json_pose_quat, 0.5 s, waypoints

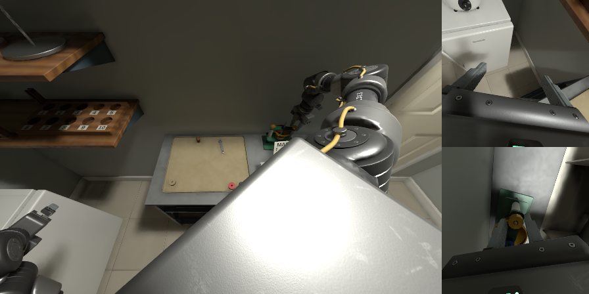R 289 -786 172, 0 1 -100, -96 26 0, 35. L 512 323 337, 69 21 -69, 29 -96 0, 110. Base. Head -41 54. Camera 106 -48 810, 45 -38 -81, -65 -76 0
{"right": {"position": [0.289, -0.786, 0.172], "rotation": [0.003, -0.607, 0.795, 0.001], "gripper": 0.035}, "left": {"position": [0.512, 0.323, 0.337], "rotation": [0.060, -0.910, -0.136, -0.386], "gripper": 0.110}, "base": [0.000, 0.000, 0.000], "head": [-0.708, 0.939]}

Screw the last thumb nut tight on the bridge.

{"right": {"position": [0.288, -0.786, 0.172], "gripper": 0.015}}
